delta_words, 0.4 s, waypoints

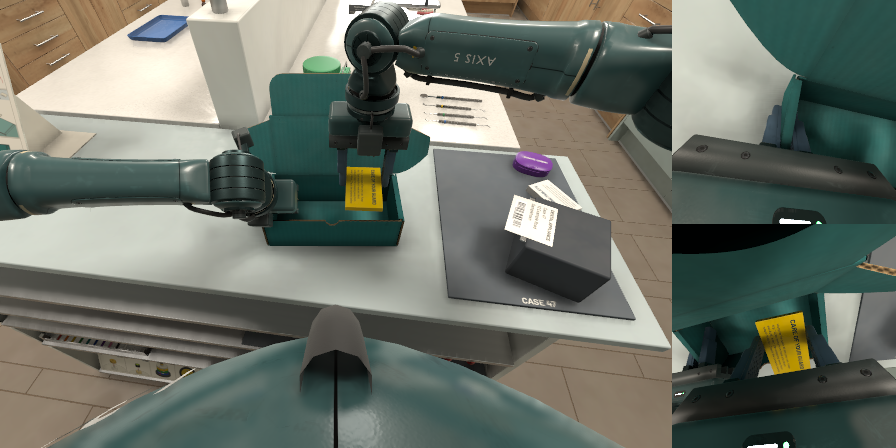R 46 344 389, -1 100 0, 100 1 -4, 57. L -116 422 399, 0 81 58, 100 -1 0, 9. Base. Head 0 50. Camera 1347, 0 76 64, 100 0 0

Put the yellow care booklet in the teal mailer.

R left 21 away 4 ccw 3 close 2 L down 1 tipaway 0 close 2 B500500500
